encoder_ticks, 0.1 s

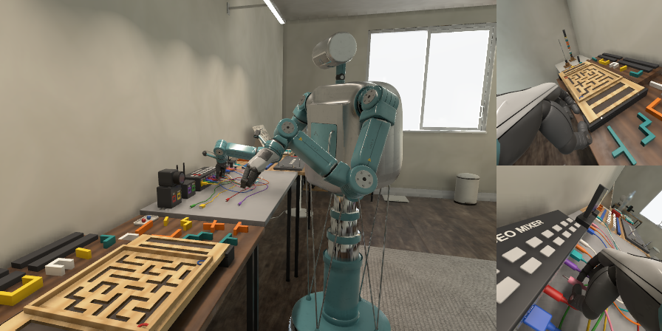R joints 29 22 18 70 -24 -96 101, 431 -587 35, 19 -7 -98, -58 -81 -5, 1, tips 18 35 106, 19 55 108, 6 46 62. L joints 30 20 -20 116 0 -99 77, 540 238 190, 32 -27 -91, -65 -76 0, 10, tips 17 -29 106, 17 -65 108, 7 -44 74. Torso joints 351. Base. Camera 845 1175 436, -31 -93 -18, -95 32 0
2379,2296,2255,2849,1773,958,3195,1,18,35,106,19,55,108,6,46,62,2393,2279,1826,3366,2046,927,2929,10,17,-29,106,17,-65,108,7,-44,74,351,0,0,2048

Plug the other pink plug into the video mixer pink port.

2385,2300,2252,2838,1776,968,3186,0,18,43,102,21,46,102,6,46,62,2393,2280,1826,3366,2046,927,2929,10,17,-30,106,17,-64,108,7,-44,74,351,0,0,2048
